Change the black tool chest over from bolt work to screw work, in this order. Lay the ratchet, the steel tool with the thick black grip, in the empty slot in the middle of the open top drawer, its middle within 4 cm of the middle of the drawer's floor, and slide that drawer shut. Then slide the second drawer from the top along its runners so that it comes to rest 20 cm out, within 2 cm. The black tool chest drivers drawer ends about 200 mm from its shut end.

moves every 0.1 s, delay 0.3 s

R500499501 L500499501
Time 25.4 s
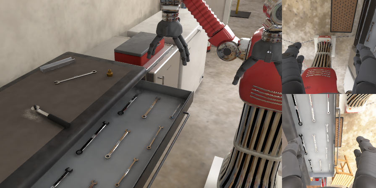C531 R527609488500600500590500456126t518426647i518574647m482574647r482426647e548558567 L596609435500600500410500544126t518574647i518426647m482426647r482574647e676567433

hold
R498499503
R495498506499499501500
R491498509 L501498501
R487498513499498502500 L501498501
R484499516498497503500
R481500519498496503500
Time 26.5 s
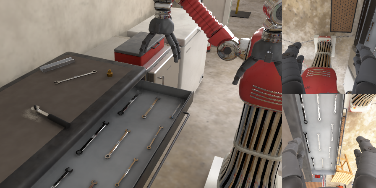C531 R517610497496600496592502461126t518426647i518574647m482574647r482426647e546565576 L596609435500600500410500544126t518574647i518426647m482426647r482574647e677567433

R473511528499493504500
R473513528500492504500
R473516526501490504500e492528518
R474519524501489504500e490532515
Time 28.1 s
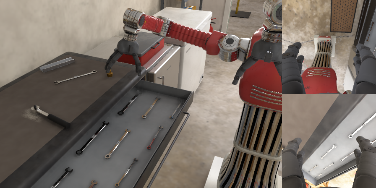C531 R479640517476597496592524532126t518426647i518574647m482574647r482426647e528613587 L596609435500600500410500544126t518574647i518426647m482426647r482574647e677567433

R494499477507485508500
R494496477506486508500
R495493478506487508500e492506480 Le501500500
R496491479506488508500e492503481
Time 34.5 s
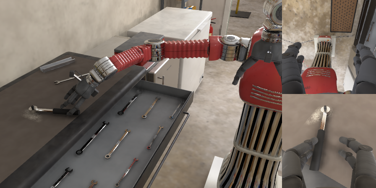C531 R423660483428569498498501600049t518466647i518532647m482532647r482450646e517626548 L596609435500600500410500544126t518574647i518426647m482426647r482574647e677566433

Ri500522507r500494503
Rt500482506m500527507r500491503
R500499501m500513502r500498501
Rm500504500
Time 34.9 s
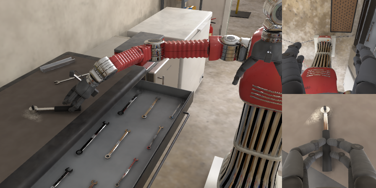C531 R423660483428569498498501600014t518481643i518511641m482514642r482474645e517626548 L596609435500600500410500544126t518574647i518426647m482426647r482574647e677566433

R498499500t500501500i500499500m500498500r500501500
R490499499500499500500t500505499i500493499m500492499r500508498
R481499498t500502500i500498500m500498500r500503499
R476499497500499500500t500502500i500499500m500496500r500503500
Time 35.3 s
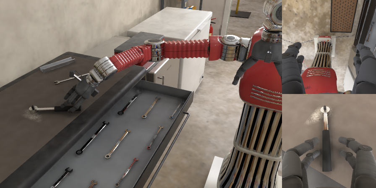C531 R423660483428569498498501600046t518469646i518531646m482533647r482468647e517626548 L596609435500600500410500544126t518574647i518426647m482426647r482574647e677566433

R475499496500498500500t500504500i500494499m500493499r500506499
R478499497t500499500i500501500m500499500r500499500
R483499498t500502500i500499500m500499500r500501500
R491498499t500500501i500502501r500498501
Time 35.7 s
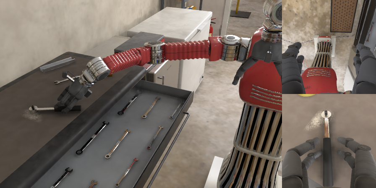C531 R413661482428570497496500600038t518472646i518527646m482527646r482473646e517626538 L596609435500600500410500544126t518574647i518426647m482426647r482574647e677566433

Ri500500501r500500501
Rt500501500
Rt500502500i500498500m500498500r500502500
R500499501t500506500i500495500m500495500r500505500
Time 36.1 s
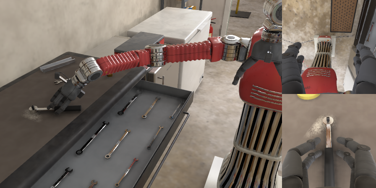C531 R409661481428570497496500600037t518474647i518526646m482526646r482473646e517625531 L596609435500600500410500544126t518574647i518426647m482426647r482574647e677566433

Rt500509500i500492500m500491500r500508500
Rt500506500i500489500m500489500r500511500
Rt500506500i500495500m500495500r500505500
Rt500504500i500495500m500495500r500500499
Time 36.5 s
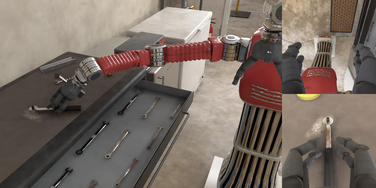C531 R409661481428570497496500600027t518479647i518522647m482522646r482477647e517625531 L596609435500600500410500544126t518574647i518426647m482426647r482574647e677566433

Rt500504498i500495498m500495498r500507497
Rt500509496i500486494m500485494r500517494
Rt500514493i500480490m500478490r500525490
Rt500513494i500481491m500476489r500526489
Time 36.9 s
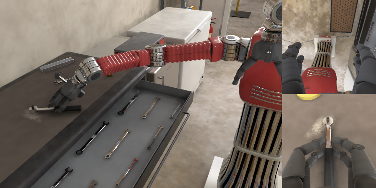C531 R409661481428569497496500600015t518485647i518516647m482518647r482480647e517625531 L596609435500600500410500544126t518574647i518426647m482426647r482574647e677566433

Rt500507497i500490495m500478490
Rt500499500i500500501m500487495r500515495
R501497501t500493503i500510504m500497499r500505499
R501492501
